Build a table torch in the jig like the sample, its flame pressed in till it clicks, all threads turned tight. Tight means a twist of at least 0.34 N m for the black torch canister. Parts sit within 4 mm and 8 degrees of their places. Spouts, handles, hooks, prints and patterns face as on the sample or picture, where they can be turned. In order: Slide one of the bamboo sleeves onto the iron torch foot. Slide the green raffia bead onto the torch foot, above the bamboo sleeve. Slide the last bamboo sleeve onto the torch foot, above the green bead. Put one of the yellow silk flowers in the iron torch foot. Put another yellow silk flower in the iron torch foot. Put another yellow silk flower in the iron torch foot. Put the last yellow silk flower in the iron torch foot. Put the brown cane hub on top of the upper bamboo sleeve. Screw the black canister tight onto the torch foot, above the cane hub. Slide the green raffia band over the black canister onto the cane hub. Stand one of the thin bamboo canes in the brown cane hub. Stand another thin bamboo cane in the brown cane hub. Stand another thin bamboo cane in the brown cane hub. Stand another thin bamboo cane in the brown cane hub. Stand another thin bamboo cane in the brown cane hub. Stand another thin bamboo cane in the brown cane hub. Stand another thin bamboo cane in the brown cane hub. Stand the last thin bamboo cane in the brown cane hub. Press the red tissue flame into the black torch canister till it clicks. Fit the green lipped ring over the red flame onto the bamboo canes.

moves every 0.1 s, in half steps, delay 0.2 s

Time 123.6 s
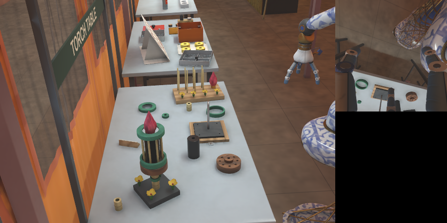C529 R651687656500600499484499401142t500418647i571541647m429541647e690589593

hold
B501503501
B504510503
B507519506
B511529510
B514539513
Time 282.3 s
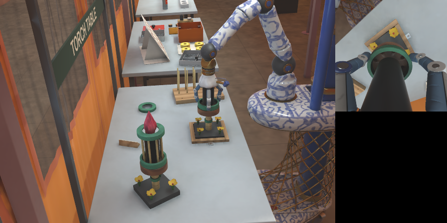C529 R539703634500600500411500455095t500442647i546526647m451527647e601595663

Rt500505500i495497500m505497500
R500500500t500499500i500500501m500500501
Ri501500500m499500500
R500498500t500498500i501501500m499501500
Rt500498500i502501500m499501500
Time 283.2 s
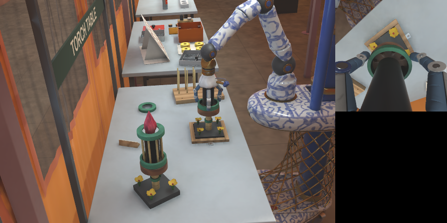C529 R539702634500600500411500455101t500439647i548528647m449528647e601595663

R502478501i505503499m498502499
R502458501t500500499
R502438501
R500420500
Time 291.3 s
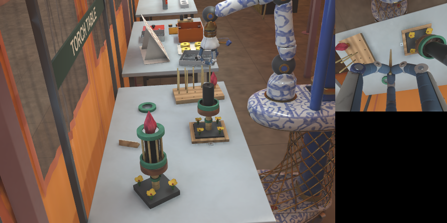C529 R545671675500600500434500425003t500489632i507504632m493504632e624589671

R524462397498492499500
R523464399498492499500
R522466403500492500500
R518468410498492499500i495496496m505495496
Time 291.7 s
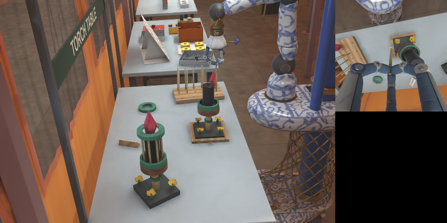C529 R551663653500600500439500421003t500488632i507504632m493505632e630589668

R502480428498494499500
R484494450498496499500
R476504474
R479508492
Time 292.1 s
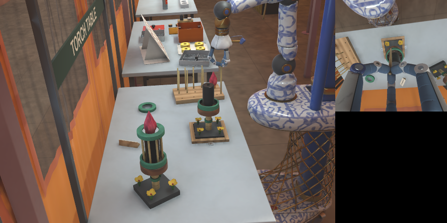C529 R553658636500600501443501418003t500488632i507504632m493505632e629589667

R487506502
R494502501499500502500
hold
hold
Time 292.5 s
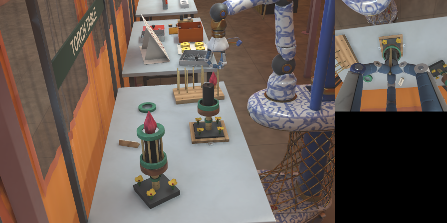C529 R549659634501600500444501417003t500488632i507504632m493505632e624589666

R498506499
R497516498501500503500
R496528495501500506500
R496534495504500505500m504494496
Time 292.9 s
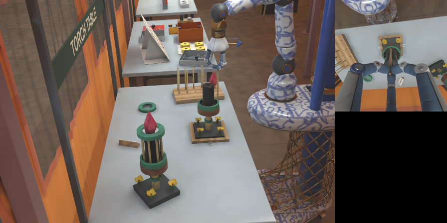C529 R549660634500600500444500417003t500488632i507504632m493505632e624589666

R498534496
R498530499
R503524499
R503520499
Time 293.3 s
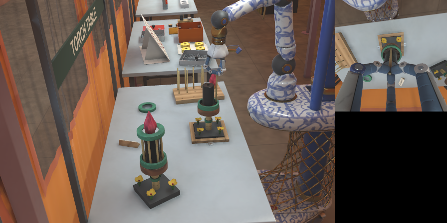C529 R548667633497600502443500418003t500488632i507504632m492504632e623589666

R500518500
R500518500
R500516500
R500514500
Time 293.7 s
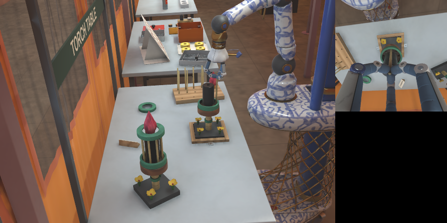C529 R549672633497600502443500418003t500488632i507504631m492504632e622589666

R500508500
R500504500i496497497
hold
hold
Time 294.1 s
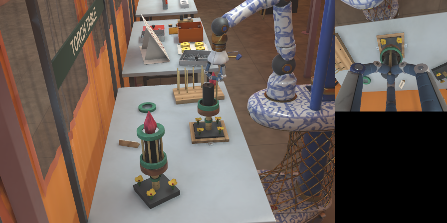C529 R549674633497600502443500418003t500488632i507504631m492504632e622589666

R499506506t500506496i495496496m506494495
R496512510t500508494i492494493m509492492
R496520507t500509494i491494493
R498524503
R500524500500498500500
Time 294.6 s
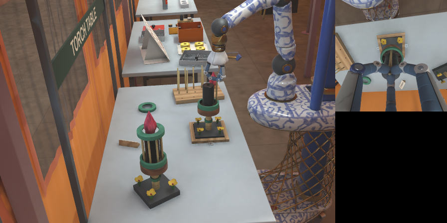C529 R548675634497600502443500418002t500488631i507503631m492504631e622589666

R500518500
hold
R499506502
R499502502
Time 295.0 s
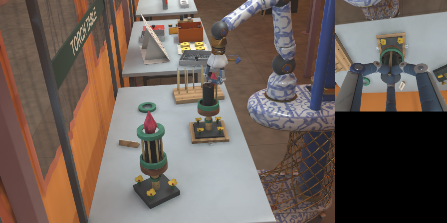C529 R548678634497600502444500417002t500488631i507504631m492504631e621590666

R500500500
R500500500
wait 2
Rt500504497i496497496m505496496
R500498500t500499500i499500500m501500500
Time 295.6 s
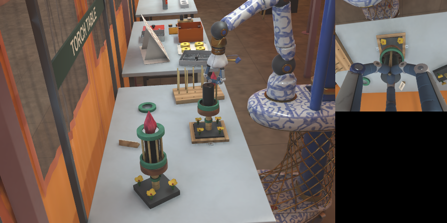C529 R548678634497600502444500417002t500488631i507504631m492504631e621590666

Ri501500500m499500500
R500496500t500499500i502501500m498501500
Rt500498500i502501500m498501500
R499494502t500497500i503502500m497501500
R499488502t500492500i509505500m491505500
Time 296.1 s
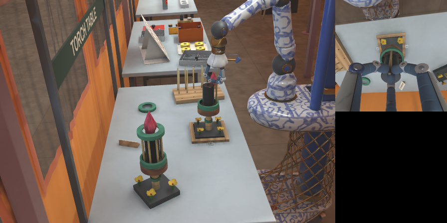C529 R548678634497600502444500417006t500486632i508504632m491505632e621590666

R501478503t500487501i514508501m487508501
R499464509500498500500t500485502i516509501m485509501
R495456520500494500500t500490501
R488466542500486500500
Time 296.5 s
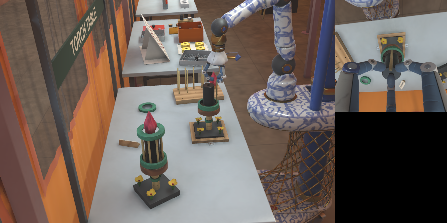C529 R548674635497600502444500417028t500476632i518510632m481511632e622589666

R481486564501478498500t500499499i503502500
R475508581502472497500i501501500
R472524594502468497500
R471532600501466498500
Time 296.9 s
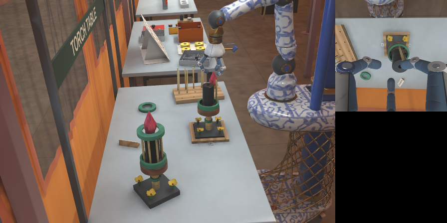C529 R545669645497600501455500411046t500468633i527515633m473515633e624589667

R470532601501466498500
R470532601501464498500
R470532601501464498500
R472532602503464499500
